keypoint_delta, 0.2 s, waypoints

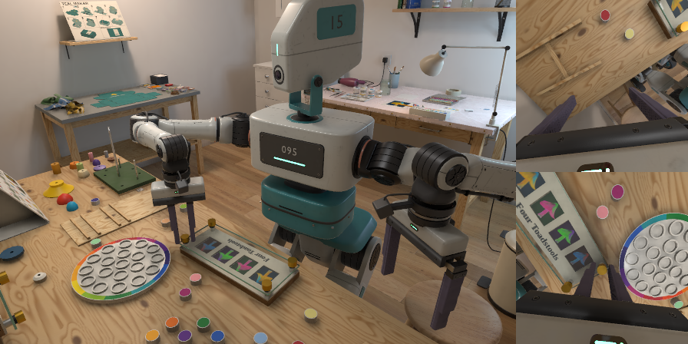R -214 565 795, 0 100 0, -98 0 -22, 30. L 270 492 500, 0 100 1, -31 -2 95, 128. Base. Camera 617, -1 43 90, 100 3 0

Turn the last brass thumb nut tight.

R500501500490499521510499479 L500500500 B500500500
